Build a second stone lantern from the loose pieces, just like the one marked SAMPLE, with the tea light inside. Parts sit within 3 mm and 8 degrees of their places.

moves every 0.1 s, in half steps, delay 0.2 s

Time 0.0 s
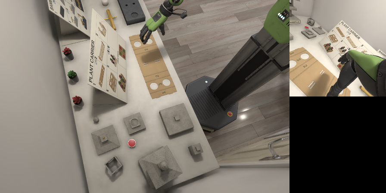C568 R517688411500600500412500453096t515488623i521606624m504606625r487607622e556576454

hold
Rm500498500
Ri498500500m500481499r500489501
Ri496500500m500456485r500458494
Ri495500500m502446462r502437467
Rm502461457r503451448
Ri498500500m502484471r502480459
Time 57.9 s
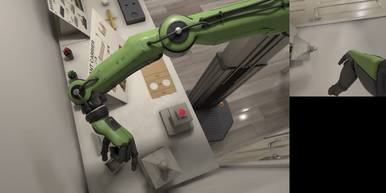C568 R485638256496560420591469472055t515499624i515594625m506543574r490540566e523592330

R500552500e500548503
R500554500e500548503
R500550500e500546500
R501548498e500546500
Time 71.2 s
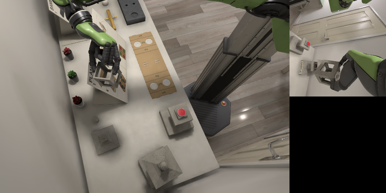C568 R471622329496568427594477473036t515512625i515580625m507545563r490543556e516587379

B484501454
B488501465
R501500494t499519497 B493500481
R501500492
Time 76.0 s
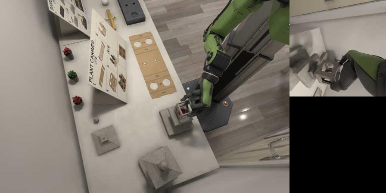C568 R549677311426562476531499405036t515512624i515580625m507545563r490543556e593678407

hold
hold
R500504500
R500508500
R500512502
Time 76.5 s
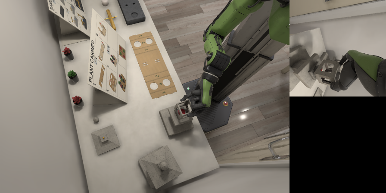C568 R549677311426562476531499405036t515512624i515580625m507545563r490543556e593678407

R498512502
R498510502t502519498
R500510502502500500500
R502512500
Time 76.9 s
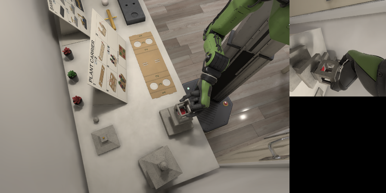C568 R549680311426562476531499405036t515512624i515580625m507545563r490543556e593677409

R502512500
R500510500
R500510500500500500500
R502512500
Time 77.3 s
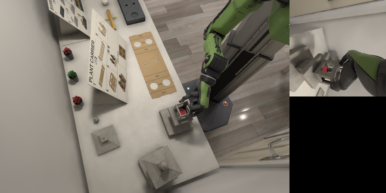C568 R549682311426563476531500405036t516512625i515580625m507545563r490543556e594677410

R502514500
hold
R500504500500500500500
hold
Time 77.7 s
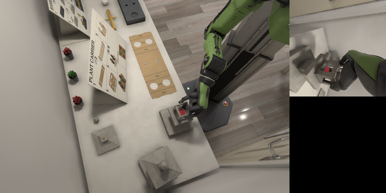C568 R549685311426563475531500405036t515512625i515581625m507545563r490543556e595677411

R500502500
Rt501514499i501487499
Rt500505500i500495500
Rt500499500i500501500
Rt500498500i500502500
Rt500497500i500503500
Rt500496500i500503500
Rt501489500i501511500m500499505r500498504
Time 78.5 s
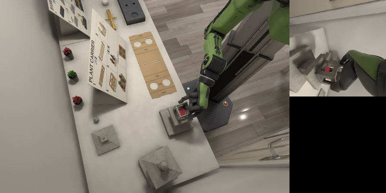C568 R549685311426563476531500405040t514510625i514584625m507545563r490543556e595677411

Rm500498507r500499505
Rm500498508r500499505
R500500500m500500506r500499506
R500498500r500499505
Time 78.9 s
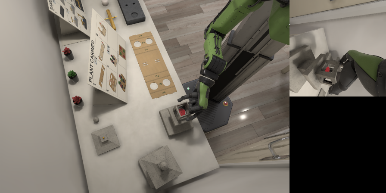C568 R549685311426563476531500405054t515500625i515594625m507543568r490541560e595677411

R500492500m500501502
R502482498
R502474498m500500501
R500466498
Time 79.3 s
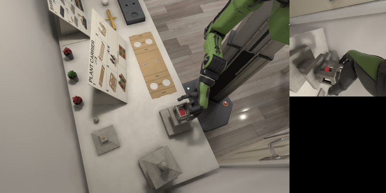C568 R549684311426563476531500405055t515499625i515595625m507544573r490540565e594677411

R496456498500502502500
R490452499498504502500
R466464500492506504500
R442484502486508503500t500503500i500496500
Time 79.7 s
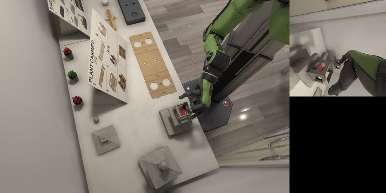C568 R548676311425562476530500405055t515499625i515595625m507544574r490540566e593678407

R423504507484508503500t500511500i500488500
R417518513484504501500i500488500
R413528519484500499500t500510500i500495500
R408532522484496495500t500503500i500496500
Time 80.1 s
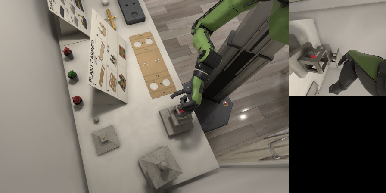C568 R536674312423558474525491404044t515506625i515586625m507544574r490540566e577673413

R408534530489492491500t500502500
R410534537493490488500t500499500i500498500
R413528541497488484500t500506499i500493499m500500499r500500499
R413524545499488482500t500500499i500498500m499500500r500500501
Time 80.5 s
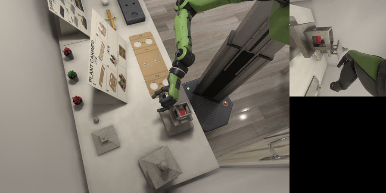C568 R516681317427559466528480406036t515511625i515581625m507544574r490540566e554654428

R415516551503490480500t500508499i500493499m500500499r500500499
R414508555507490478500t500499500i500504500m500500501r500500501
R414496557511490477500
R416488557515494477500
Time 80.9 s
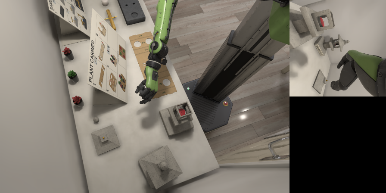C568 R497686327439569461533477408028t515516624i515575625m506544573r490540565e537630432

R425478549515496479500
R435472540515498481500
R454474527513500487500
R473482516508500493500
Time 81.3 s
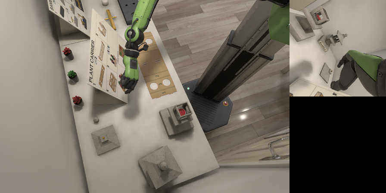C568 R480683339453582466534481408034t515514624i515580625m506544574r490540566e527608427

R488492507
hold
hold
hold
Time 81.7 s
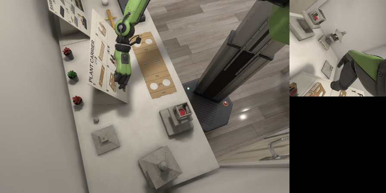C568 R475680342458585470533484407034t515514624i515580625m506544574r490540566e524600423

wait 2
B504500504
B514500515
B529501532
R499502488 B543502548
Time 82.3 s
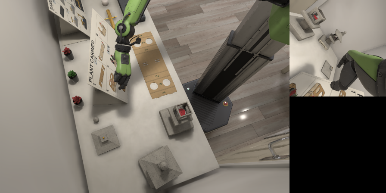C568 R475680341458585469534483407034t515514624i515580625m506544574r490540566e524600422

B553503557
B557503560
B557503560
R505496503 B551503554
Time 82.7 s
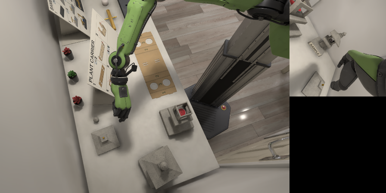C568 R477680297463585464547483413034t515514624i515580625m506544574r490540566e515600391

R505496505500500500500 B541502544
B528501529
R499498508 B513501512
R498498512
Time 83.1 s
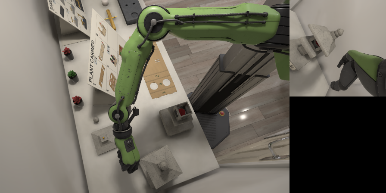C568 R487680253468586459559484421034t515514624i515580625m506544574r490540566e509599348

hold
hold
hold
hold
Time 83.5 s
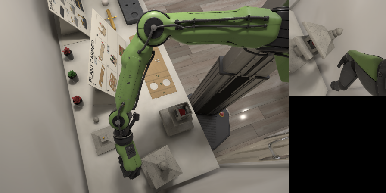C568 R487680251469585458560484422034t515514624i515581625m506544574r490540566e509599342

hold
hold
hold
hold
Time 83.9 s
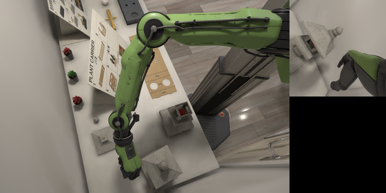C568 R487680250469586459560484422034t515514624i515581625m506544574r490540566e509599342

R494506504498500499500 B500500500
R484512513494502500500
R469522529491502501500
R457530543490502505500
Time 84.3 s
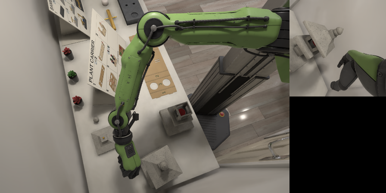C568 R486681251469585458560483422034t515514624i515581625m506544574r490540566e509600343

R447538554490502509500
R441542558492504514500
R442544561496504520500
R446544563498504521500
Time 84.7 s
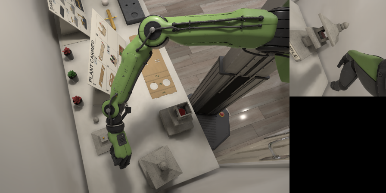C568 R476688261464580452559480422034t515514624i515581625m506544574r490540566e511610349

R450542562500506522500
R454542557502508522500
R463540550504510519500
R473540543504510517500
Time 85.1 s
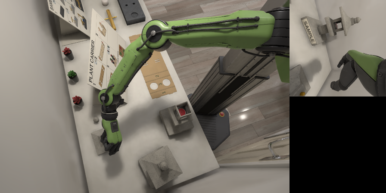C568 R462698276449572453558489420034t515514624i515581625m506544574r490540566e515621355

R481538531505510515500
R487536523506512513500
R494532515505512508500
R500526506502510505500
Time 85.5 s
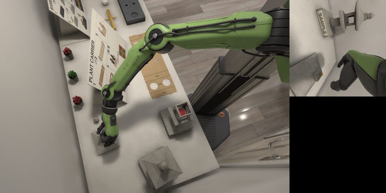C568 R458705283439568459554497416034t515514624i515581625m506544574r490540566e517626357

R502516501501506503500
R502510501501504503500
hold
hold
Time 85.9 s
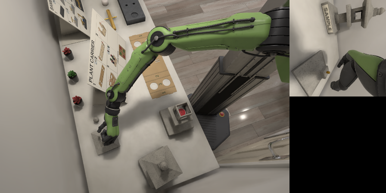C568 R457710285434566464548501412034t515514624i515581625m506544574r490540566e519631358

hold
R502504501500502500500
R502508501500504500500
R501514503499506502500
R503520503497506501500
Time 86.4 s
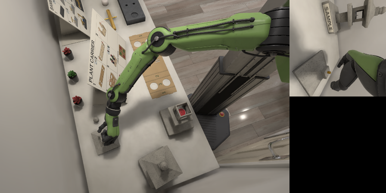C568 R457711285433566465547501412034t515514624i515581625m506544574r490540566e520631358

R503524503497508501500
R502526501499508504500
R503524499499508504500
R503524499499506504500
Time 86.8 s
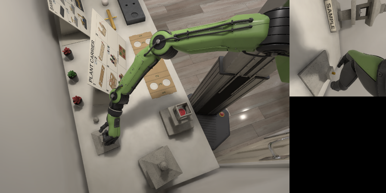C568 R457716286430564468542500409034t515514624i515581625m506544574r490540566e523637357

R503518499499504502500
R503514499499504502500t500505500i500496500
R500508500t500512500i500488500
R500506500t500512500
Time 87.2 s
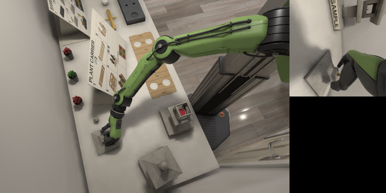C568 R458720285428563470538500408032t515514624i515580625m506544574r490540566e525642356

Rt500510500i500489500
Rt500499500i500499500
Rt501506498i501494498m500500498r500500498
Rt502515496i502486496m500500497r500500497
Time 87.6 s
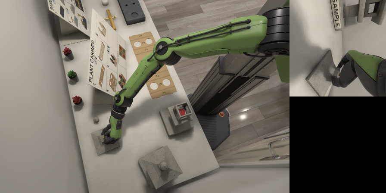C568 R458721286428562471538500407018t515523624i515569625m506544574r490540566e526643356

Rt502520494i502482494m500500497r500500497
Ri502483495m500500497r500500497
Rt502522494i503481494m500500497r500500497
Rm500500497r500500497
Rm500500497r500500497
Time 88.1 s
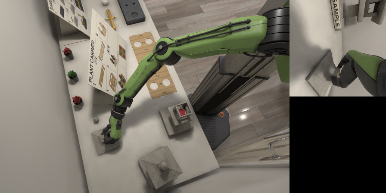C568 R458721286428562471538500407015t515525624i515567624m506544571r490540563e526643356

Rm500500497r500501497
hold
Rm500500497r500501498
R500496500
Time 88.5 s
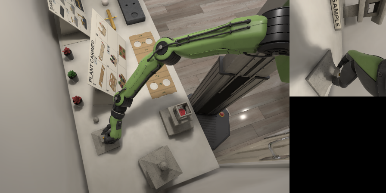C568 R458721286428562471538500407015t515526624i516567625m506544566r490541558e526643356

R500494500
R500486500501496498500i502480494m500501498r500501499
R500476500501494498500
R500466500501492496500
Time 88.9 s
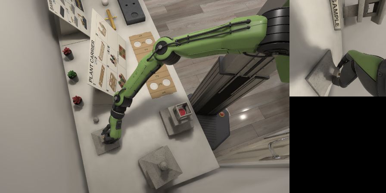C568 R457720286428563470538500408015t516526624i516567625m506544564r490542557e526642356

R500464500503490497500
R502470501
R502480501501496498500t499520494r500501500
hold
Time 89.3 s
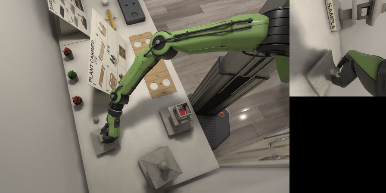C568 R457715286431565467544501410015t517526624i516567625m506545562r490543556e522636358

hold
hold
R501486498501498498500
R499470491501496496500
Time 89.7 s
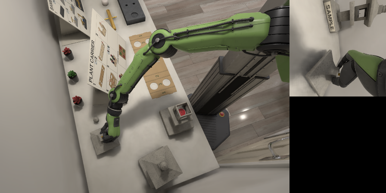C568 R457713286432566467545501410015t517526624i516567625m506545562r490543556e522634358

R498452471500496494500
R499440452500500494500
R505436433501506496500t498520494
R512434421500510500500
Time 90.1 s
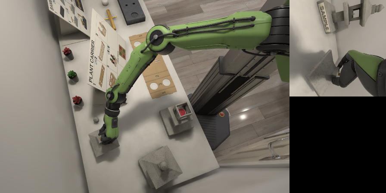C568 R457706282435568466546499411015t517526624i516567625m506545562r490543556e519629357

R520434416497512503500
R528434418496514505500
R534432423495518507500
R540428430495518507500
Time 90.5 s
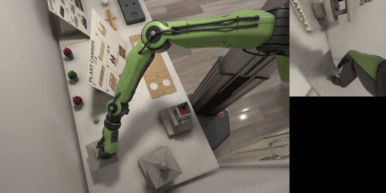C568 R460693265432567471539499408015t516526624i516567625m506545562r490543556e514619353

R548424437495520509500
R555420448494520510500e488470476
R560420461494520510500e488470476
R562420473494520510500e489468479
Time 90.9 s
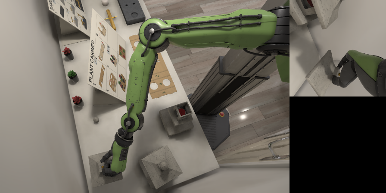C568 R468678251425562479525497403015t516526624i516567625m506545562r490543556e512613349

R565420487493520512500e491466479
R567422498493518512500e492462477
R559434508494516510500e495458481
R548448514496514509500e494450476
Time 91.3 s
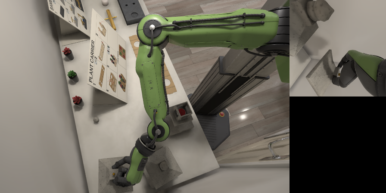C568 R482661247418555488511494401015t516526624i516567625m506545562r490543556e510606345

R542458519496512509500e498490493
R545456522496512509500e504536512
R550450530497512507500e504540512
R546454531497510507500e503516503
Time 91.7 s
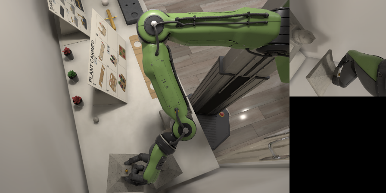C568 R493649251413549495500490400015t516526624i516567625m506545562r490543556e509602342

R532466523500508506500
R518482514500504504500
Rt498520494i503479493
hold
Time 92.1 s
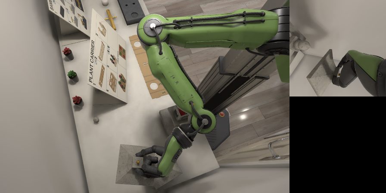C568 R500642256411546500495489401015t516526624i516567625m506545562r490543556e510605343

hold
hold
hold
R504496501
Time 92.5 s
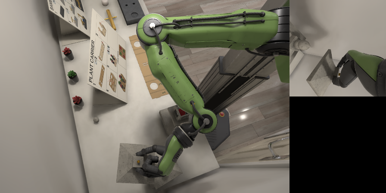C568 R500642256411545500495490401015t515526624i517567625m506545562r490543556e509604343

R504496501
R505494504
hold
R504496501
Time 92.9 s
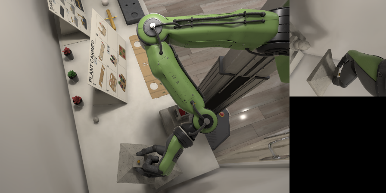C568 R500642256411545500495490401015t515526624i517567625m506545562r490543556e509604343

hold
B499500499
Rt500520494 B491500491
B477500477
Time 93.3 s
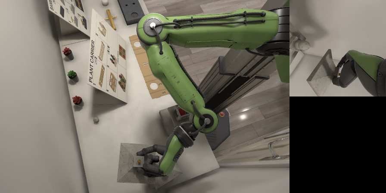C568 R500642256411545500495490401015t515526624i517567625m506545562r490543556e509604343

B463501462
R503490520497500501500 B451502450
B444503444
B442503443
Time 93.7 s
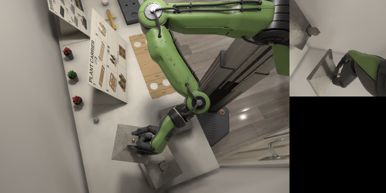C568 R494643277411545508486490401015t515526624i517567625m506545562r490543556e510604360

R506496499500500500500 B444503445
B451502451
B461502461
Rt501520494 B475501475
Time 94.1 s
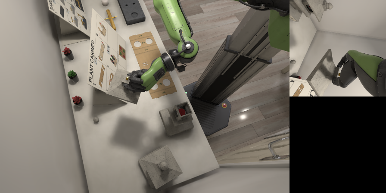C568 R489642329414545523470489405015t515526624i517567625m506545562r490543556e518601405

R503498492 B489500491
R501498486
hold
hold
